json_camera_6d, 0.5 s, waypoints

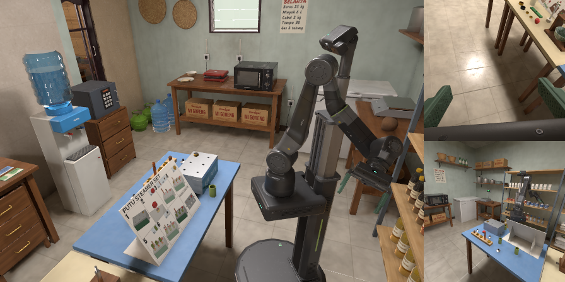R 488 195 892, -59 77 -25, -78 -47 41, 110. Base. Camera 998, -4 -88 -47
{"arm": {"position": [0.488, 0.195, 0.892], "rotation": [-0.199, -0.435, -0.878, -0.782, -0.469, 0.410], "gripper": 0.110}, "base": [0.000, 0.000, 0.000]}

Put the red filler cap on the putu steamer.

{"arm": {"position": [0.488, 0.195, 0.892], "rotation": [-0.199, -0.437, -0.877, -0.782, -0.468, 0.411], "gripper": 0.110}, "base": [0.052, 0.034, -0.087]}
